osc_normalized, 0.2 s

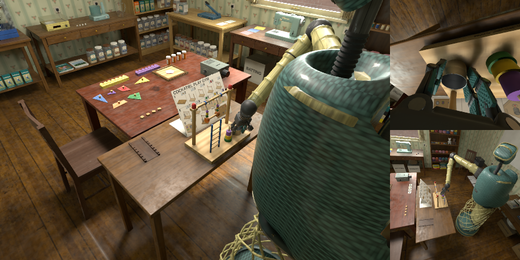R 568 -400 63, 34 -18 -92, 50 87 1, 49. Base. Camera -87 604 977, 56 -55 -62, -70 -72 0

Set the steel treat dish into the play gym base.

[0.000, -0.004, -0.024, 0.000, 0.000, 0.000, 0.30, 0.000, 0.000, 0.000]
